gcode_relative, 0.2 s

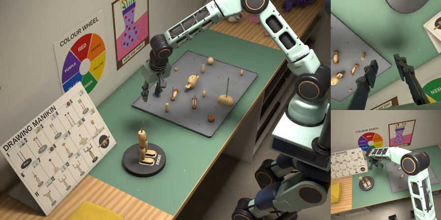R 601 164 186, 24 -13 -96, 46 89 0, 45. Base. Camera -173 1364 1339, 38 -65 -65, -86 -51 0

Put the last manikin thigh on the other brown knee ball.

G91 G1 X20.7 Y-46.3 Z-17.6 A1.3 B2.4 C-0.3 S45.1
